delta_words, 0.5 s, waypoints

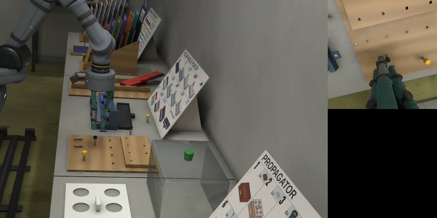R -162 662 1535, 0 100 0, 63 0 -77, 26. Base. Camera 742, 4 35 93, 99 -12 0

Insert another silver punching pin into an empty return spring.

R down 9 near 17 tipaway 0
